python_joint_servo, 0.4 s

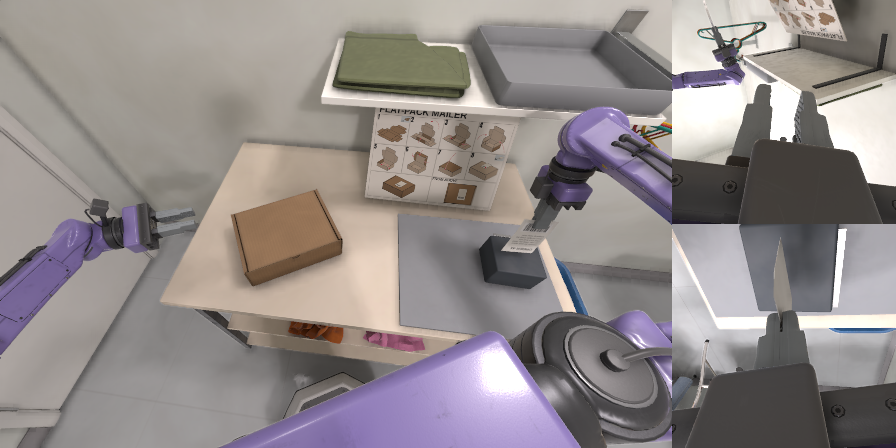R joints 84 108 97 105 -43 -130 -22, 294 -585 988, -23 -2 -97, 89 -42 -20, 0. L joints 65 50 101 69 10 -82 86, 581 169 985, 2 -99 -12, 97 -1 26, 22. Torso joints 763. Base. Head -20 54. Camera 119 -26 1470, 55 -20 -81, -34 -94 0
right.servo_j([1.464, 1.885, 1.687, 1.824, -0.753, -2.265, -0.387])
right.gripper.move(0.000)
left.servo_j([1.135, 0.877, 1.756, 1.198, 0.172, -1.432, 1.499])
left.gripper.move(0.022)
torso.move(0.763)
base.move(0.000, 0.000, 0.000)
head.move(-0.348, 0.941)

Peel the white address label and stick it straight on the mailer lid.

right.servo_j([1.485, 1.721, 1.724, 2.005, -0.641, -2.396, -0.563])
head.move(-0.350, 0.940)
